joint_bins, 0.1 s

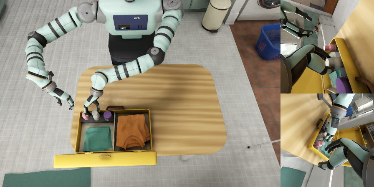R joints 47 73 -22 95 117 -80 -32, 563 -335 138, 30 -13 -94, 30 95 -3, 43, tips 12 12 104, 18 67 105, 3 67 105. L joints 98 3 -80 59 59 -62 38, 584 -202 79, 48 22 -85, -46 89 -3, 27, tips 12 -18 105, 18 -58 106, 3 -58 105. Torso joints 192. Base. Camera 937 28 981, -46 2 -89, 2 100 1

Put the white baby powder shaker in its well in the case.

128 128 128 128 128 128 128 136 128 128 128 128 128 128 128 128 128 128 128 128 128 128 128 128 93 128 129 128 128 127 128 128 128 128 128 128 128 128
